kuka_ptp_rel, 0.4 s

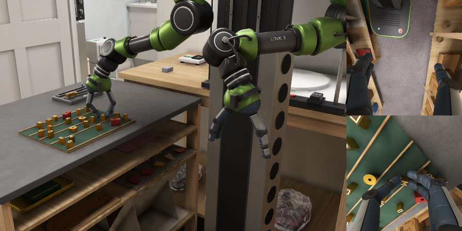R joints 81 -24 97 34 -51 115, 157 -445 36, -5 3 -100, -83 55 6, 14, tips 0 -16 146, 12 15 147, -12 15 147. L joints -35 -32 118 -34 -109 -60, 224 190 139, 0 0 -100, 0 100 0, 126, tips 0 75 145, 12 -74 147, -12 -74 147. Torso joints 838. Base. Camera 955 643 533, -69 -63 -36, -68 74 0

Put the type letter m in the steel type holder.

R: PTP_REL {A1 -0.12, A2 0.04, A3 -0.16, A4 0.02, A5 0.16, A6 0.02}
R: GRIP(0.0)
R: SET_thumb({thumb_x 0.0, thumb_y 3.1, thumb_z -1.8})
R: SET_index({index_x 0.0, index_y -2.5, index_z -1.2})
R: SET_middle({middle_x 0.0, middle_y -2.2, middle_z -1.9})
